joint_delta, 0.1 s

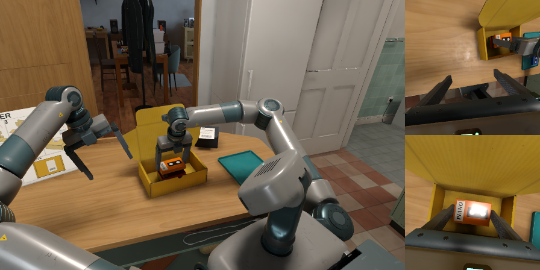R joints 115 18 -99 95 -85 84 -100, 654 -28 975, 31 -2 -95, -7 -100 0, 107. L joints 116 47 -83 91 -56 100 -131, 570 231 1110, -2 -34 -94, -8 -94 34, 128. Torso joints 543. Base. Camera -177 358 1631, 73 -47 -49, -52 -85 5

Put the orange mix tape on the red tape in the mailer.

R484504492515481486513491 L500501500501500500500500 B500500500
